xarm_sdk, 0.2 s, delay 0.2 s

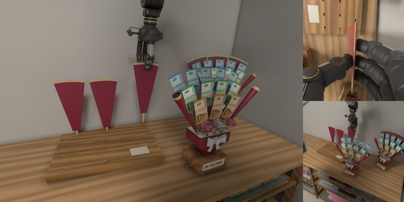R 907 -143 391, 8 4 -100, 98 -21 7, 0, tips 0 -11 175, 30 8 178, 0 8 178, -30 9 177. Base. Camera 188 232 490, 82 -47 -33, -49 -87 3
arm.set_servo_cartesian([907.2, -142.9, 391.1, 175.9, -3.1, 78.2])
arm.set_gripper_position(0)
arm.move_thumb(0.0, -11.1, 175.2)
arm.move_index(30.3, 8.5, 177.6)
arm.move_middle(0.0, 8.3, 177.8)
arm.move_ring(-30.3, 8.6, 177.1)
base.move(0.0, 0.0, 0.0)

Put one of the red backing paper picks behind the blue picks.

arm.set_servo_cartesian([850.8, -222.0, 414.2, 179.9, -7.6, 78.5])
arm.move_thumb(0.0, 2.4, 168.5)
arm.move_index(30.3, 2.6, 175.3)
arm.move_middle(0.0, -0.5, 174.0)
arm.move_ring(-30.3, 2.6, 174.5)
